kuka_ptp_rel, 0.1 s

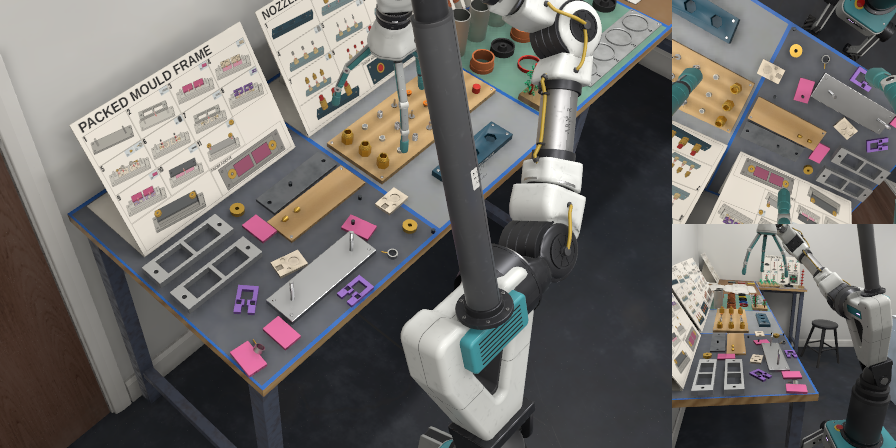R joints 161 48 -101 93 -54 115 140, 479 -209 1091, 0 0 -100, 0 100 0, 175, tips 0 -96 200, 83 48 200, -83 48 200. Torso joints 121. Base. Camera -260 686 2182, 44 -45 -78, -71 -70 1

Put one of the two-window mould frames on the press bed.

PTP_REL {A1 -0.03, A2 0.22, A3 -0.01, A4 0.01, A5 -0.08, A6 0.04, A7 -0.17}
SET_base({forward 4.9, left 27.5, turn_left 0.18})
